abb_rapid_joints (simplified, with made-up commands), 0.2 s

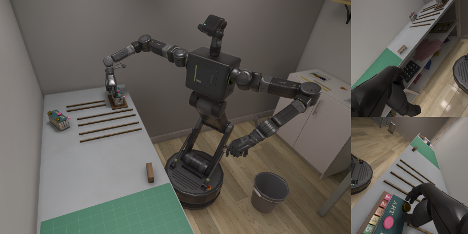R joints 70 97 -92 76 138 -65 -92, 303 -581 923, 0 0 -100, 59 81 0, 30, tips 15 25 125, 24 69 126, 7 69 126, -10 41 66, -21 39 59. L joints 43 100 -59 118 115 -42 -44, 327 377 968, 0 0 -100, -64 77 0, 52, tips 15 -1 124, 15 -93 125, 6 -44 74, -9 -40 66, -21 -39 60. Torso joints 337. Base. Camera 1196 576 1811, -66 -45 -61, -60 80 6
T_ROB_R: MoveAbsJ [70.3,96.6,-91.6,76.3,138.0,-64.8,-91.7], v10, fine, tool0;
T_ROB_R: g_MoveTo 29.6;
T_ROB_R: Set_thumb [14.5,24.6,124.6];
T_ROB_R: Set_index [24.0,69.2,125.6];
T_ROB_R: Set_middle [6.7,69.2,125.8];
T_ROB_R: Set_ring [-9.8,40.7,65.7];
T_ROB_R: Set_little [-21.1,39.2,59.3];
T_ROB_L: MoveAbsJ [43.3,99.9,-58.8,118.1,114.8,-42.3,-44.0], v10, fine, tool0;
T_ROB_L: g_MoveTo 52.2;
T_ROB_L: Set_thumb [14.7,-0.9,124.3];
T_ROB_L: Set_index [14.6,-92.6,125.1];
T_ROB_L: Set_middle [6.4,-43.6,73.8];
T_ROB_L: Set_ring [-9.5,-40.4,66.1];
T_ROB_L: Set_little [-21.3,-39.3,59.7];
Set_torso [336.5];
Set_base [0.0,0.0,0.0];

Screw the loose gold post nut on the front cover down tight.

T_ROB_R: MoveAbsJ [71.2,87.0,-88.7,64.1,132.1,-86.5,-114.1], v300, fine, tool0;
T_ROB_R: g_MoveTo 29.7;
T_ROB_R: Set_thumb [14.6,24.5,124.7];
T_ROB_R: Set_index [24.0,69.6,125.6];
T_ROB_R: Set_middle [6.7,69.3,125.8];
T_ROB_R: Set_ring [-9.9,40.6,65.7];
T_ROB_R: Set_little [-20.8,39.5,58.7];
T_ROB_L: MoveAbsJ [43.3,100.0,-58.8,118.2,114.9,-42.3,-44.1], v10, fine, tool0;
T_ROB_L: g_MoveTo 52.5;
T_ROB_L: Set_thumb [15.0,-0.4,124.4];
T_ROB_L: Set_middle [6.4,-43.6,73.9];
T_ROB_L: Set_ring [-9.5,-40.4,66.2];
T_ROB_L: Set_little [-21.1,-39.3,59.8];
Set_base [0.1,0.0,0.0];
